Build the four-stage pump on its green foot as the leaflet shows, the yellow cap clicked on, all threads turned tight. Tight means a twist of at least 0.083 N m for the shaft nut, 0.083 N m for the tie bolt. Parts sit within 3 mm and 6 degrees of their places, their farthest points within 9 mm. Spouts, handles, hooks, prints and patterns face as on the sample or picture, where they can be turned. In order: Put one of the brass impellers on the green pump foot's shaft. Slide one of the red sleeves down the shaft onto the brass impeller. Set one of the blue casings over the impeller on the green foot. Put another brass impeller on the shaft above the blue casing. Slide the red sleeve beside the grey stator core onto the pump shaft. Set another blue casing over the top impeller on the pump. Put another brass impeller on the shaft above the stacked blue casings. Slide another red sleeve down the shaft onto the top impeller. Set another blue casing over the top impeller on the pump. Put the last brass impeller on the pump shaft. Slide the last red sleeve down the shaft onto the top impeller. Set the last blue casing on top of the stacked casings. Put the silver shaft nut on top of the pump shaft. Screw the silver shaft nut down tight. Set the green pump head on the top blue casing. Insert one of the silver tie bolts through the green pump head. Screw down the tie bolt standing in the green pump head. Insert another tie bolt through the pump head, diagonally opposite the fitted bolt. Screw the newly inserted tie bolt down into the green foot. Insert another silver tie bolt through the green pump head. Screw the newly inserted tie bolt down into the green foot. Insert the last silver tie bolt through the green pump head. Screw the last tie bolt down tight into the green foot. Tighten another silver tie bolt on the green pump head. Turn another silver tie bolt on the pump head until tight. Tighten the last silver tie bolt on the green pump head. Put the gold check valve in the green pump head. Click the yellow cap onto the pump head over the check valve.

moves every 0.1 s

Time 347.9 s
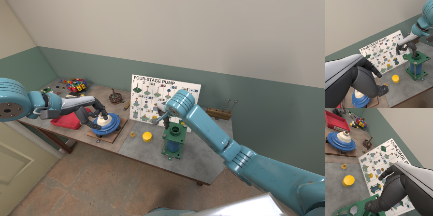C546 R502613342499600500466500594043t516507624i515588625m507543574e565602287 L445587316533594493478500403015t515474625i515432626m507456574e372556245

R548482520500515499500t500512500i500486500
R549485521500515500500t500511500i500488500
R550488521500515500500t500509500i500495500
R551491522500515499500t500501500i500496500
R551494522500515499500t500501500i500497500
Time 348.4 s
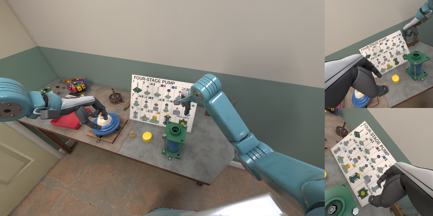C546 R528606353500600500493500600022t515521624i515574625m507543574e575598289 L445587316533594493478500403015t515474625i515432626m507456574e372556245

R551496522500515499500t500499500i500498500
R551497521500515500500t501505499i501495499m500500499
R551498521501515500500t500499500i500501500m499500500e520491500
R551500522501515499500t500504500i500496500
R551501522500515499500t500500501i500501501m500500501
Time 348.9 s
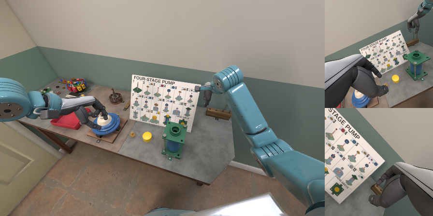C546 R555605365500600500520500598020t515522624i515571625m506543574e585594289 L445587316533594493478500403015t515474625i515432626m507456574e372556245

R551502522500515500500t500503500i500498500
R551503522501515500500t499500500i500501500
R551505521501515499500t499500500
R551507521500515499500t500499500
R550509521500515500500
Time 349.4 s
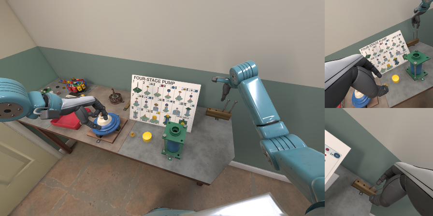C546 R581607376500600500546500589018t515523624i515570625m507543574e590589291 L445587316533594493478500402015t515474625i515432626m507456574e372556245

R549511521501514500500
R546513520501513499500
R542514518500513499500
R536513516500512499500
R531512514501510499500
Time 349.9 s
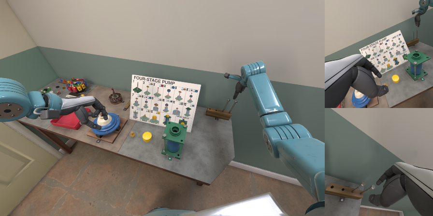C546 R605613386500600499566501575019t515523624i515571625m507543574e590582297 L445587316533594493478500402015t515474625i515432626m507456574e372556245

R526510511501508499500
R520508509501506500500
R511505505
hold
R500500500500500499500
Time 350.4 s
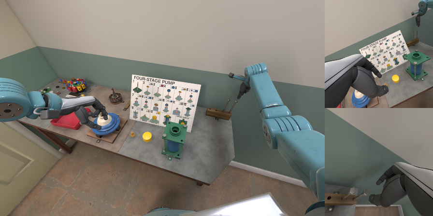C546 R613617390500600500572500569019t515523624i515571625m507543574e590578301 L445587316533594492478500403015t515474625i515432626m507456574e372556245

hold
hold
R499507501500501500500
R499514501
R498517502500501500500
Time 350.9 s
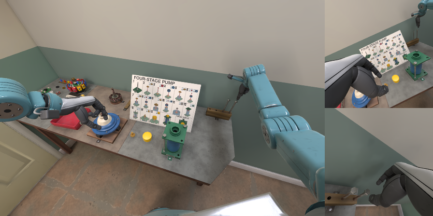C546 R613619391500600500573500568019t515523624i515571625m507543574e589579301 L445587316533594492478500403015t515474625i515432626m507456574e372556245

R498517502
R498516502
R499514501
R499511501
R499508501
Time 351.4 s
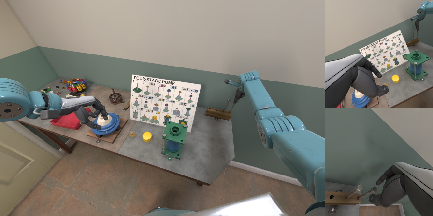C546 R612627391500600500573500568019t515523624i515571625m507543574e586579301 L445587316533594492478500403015t515474625i515432626m507456574e372556245

hold
R500501500
hold
Rt500505500i500496500
hold
Rt500505500i500496500
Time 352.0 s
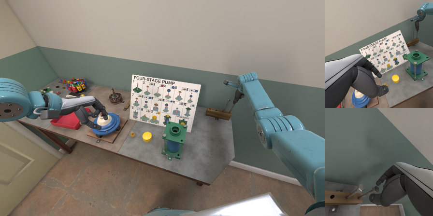C546 R612628391500600500573500568015t515526624i515568625m507543574e586580302 L445587316533594492478500403015t515474625i515432626m507456574e372556245

Rt500505500i500495500
Rt500504500
Rt500504500i500495500
Rt500504500i500495500
Rt500504500i500495500
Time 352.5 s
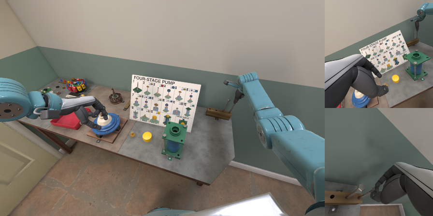C546 R612628391500600500573500568006t515532624i516562626m507543574e586580302 L445587316533594492478500403015t515474625i515432626m507456574e372556245

Rt500504500i501495500
Rt500503499i501496499m500500499
Rt500508497i501492497m500500497
Rt501512496i502489496
Rm500500497
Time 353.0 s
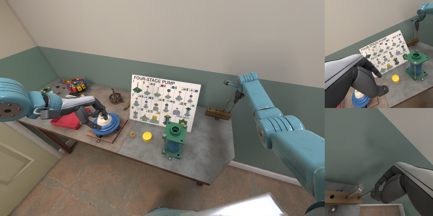C546 R612628391500600500573500568004t515533624i516560625m507544572e586580301 L445587316533594492478500403015t515474625i515432626m507456574e372556245

Rt501512496i502489496m500500497
Rm500500497
Rm500500497
hold
R500499500m500500497
R500495500
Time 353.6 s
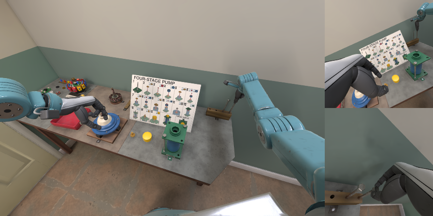C546 R612628391500600500573500568003t515534624i516560625m507544568e586580302 L445587316533594492478500403015t515474625i515432626m507456574e372556245

R500490500
R500483500m500500497
R500477500
R499471500
R499469499500499500500t502512497m500501498
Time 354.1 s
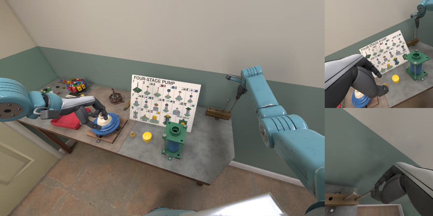C546 R612619391500600500573500568003t515534624i516560625m507544564e588578302 L445587316533594492478500403015t515474625i515432626m507456574e372556245

R497470498500498500500
R495473497500496500500
R491477496500493500500e509498496
R488481494500491500500
R485485492499488500500
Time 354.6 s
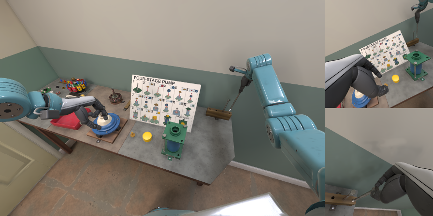C546 R609606390501600501567499575004t516534624i516560625m507545562e591577300 L445587316533594492478500403015t515474625i515432626m507456574e372556245

R482487490499485501500
R480489489500483501500
R479490488500483500500
R477491488500482500500
R477490488500481500500
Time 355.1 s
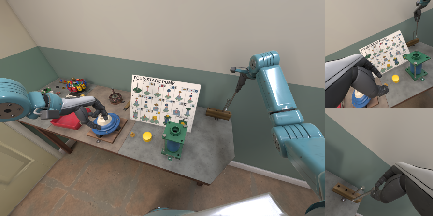C546 R598600384501600501542499591004t516534624i516560625m507545562e595581295 L445587316533594492478500403015t515474625i515432626m507456574e372556245

R477491488499481500500
R476491487499481501500
R476491488500481501500
R477491488500481501500
R477491488500481500500
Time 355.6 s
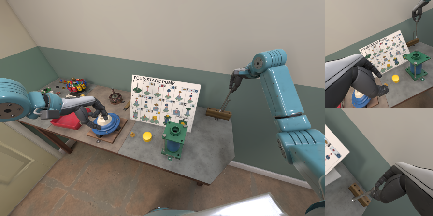C546 R585595377500600501508499600004t516534624i516560625m507545562e598583291 L445587316533594492478500403015t515474625i515432626m507456574e372556245

R477491489500481500500
R477491489499481500500
R477491490499481500500
R477491490500481501500
R477491491500481501500
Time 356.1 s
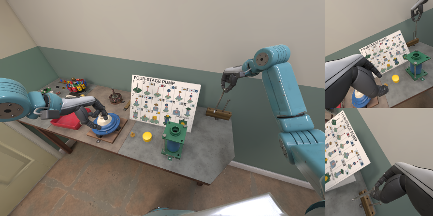C546 R573591371500600500473500596004t516534624i516560625m507545562e599582291 L445587316533594492478500403015t515474625i515432626m507456574e372556245

R477491491500481500500
R477491491500481500500
R478491491499481500500
R478491492499481500500
R478491492500481501500
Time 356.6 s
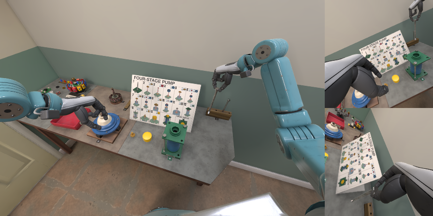C546 R562586366501600500442500581004t516534624i516560625m507545562e597580295 L445587316533594492478500403015t515474625i515432626m507456574e372556245

R478491492500481501500
R478491492500482500500
R477492493500482500500
R477493493500481500500
R478494492499481500500
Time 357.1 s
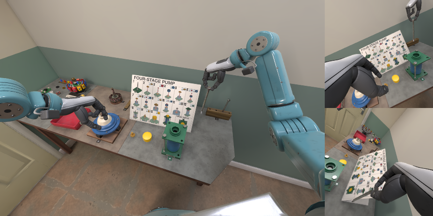C546 R550582362500600501418500557004t516534624i516560625m507545562e592578299 L445587316533594492478500403015t515474625i515432626m507456574e372556245

R478494492500481500500e492492510
R478495492500481500500e496490509
R478495492500481500500e498487509
R478496492499481501500e497488508
R478497492500481501500e492490509
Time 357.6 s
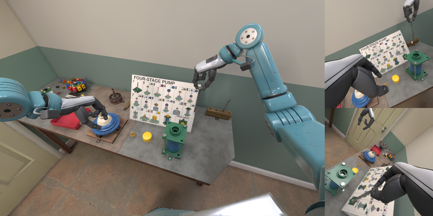C546 R538579358500600500403500525004t516534624i516560625m507545562e590572304 L445587316533594492478500403015t515474625i515432626m507456574e372556245

R478498492500481500500e490491509
R478497492500481500500e490489510
R477498492500481500500e488490510
R478498492500482501500e486491510
R478498492499482501500e487488510
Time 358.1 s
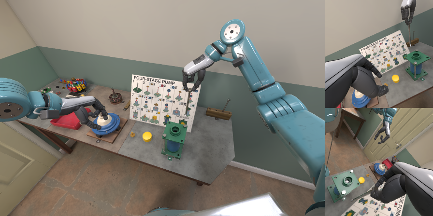C546 R526578353500600500400500491004t516534624i516560625m507545562e583567309 L445587316533594492478500403015t515474625i515432626m507456574e372556245

R478498492500481500500e487486510
R478498493500481500500e486486509
R479499493500482500500e483489509
R480499493500483500500e483489508
R481500493500485500500e486488507
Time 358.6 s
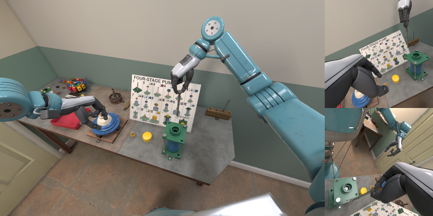C546 R515577349500600500409500458004t516534624i516560625m507545562e575560314 L445587316533594492478500403015t515474625i515432626m507456574e372556245

R483500494500486500500e488488505
R486501495500488500500e488490505
R489502496500490500500e490493503
R492504497500493500500
R494506498500495500500
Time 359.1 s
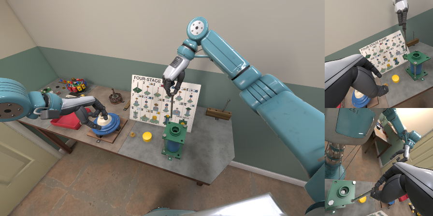C546 R508579347500600500419500441004t516534624i516560625m507545562e570556316 L445587316533594492478500403015t515474625i515432626m507456574e372556245

R496507499500497500500
R498507499
R499508499500499500500
R500508500
R500505500
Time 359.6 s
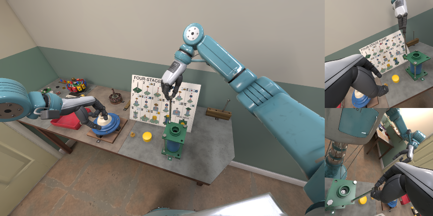C546 R507583346500600500422500438004t516534624i516560625m507545562e568558316 L445587316533594492478500403015t515474625i515432626m507456574e372556245

hold
hold
hold
R500500500
R500501500
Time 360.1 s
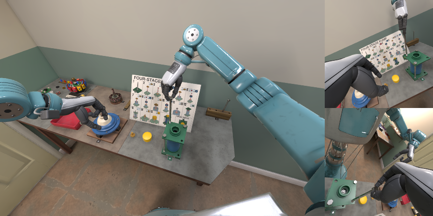C546 R507583346500600500422500438004t516534624i516560625m507545562e569558316 L445587316533594492478500403015t515474625i515432626m507456574e372556245

hold
R499501500
hold
hold
hold
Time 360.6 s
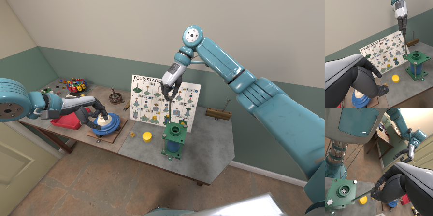C546 R507584346500600500422500438004t516534624i516560625m507545562e568559316 L445587316533594492478500403015t515474625i515432626m507456574e372556245

hold
R499500500
hold
R499500500
R499500500
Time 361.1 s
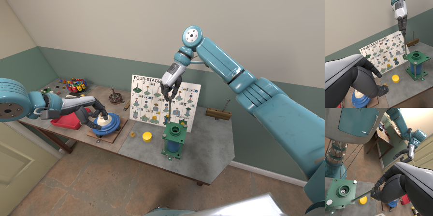C546 R507584346500600500422500438004t516534624i516560625m507545562e568559316 L445587316533594492478500403015t515474625i515432626m507456574e372556245

hold
hold
hold
hold
hold
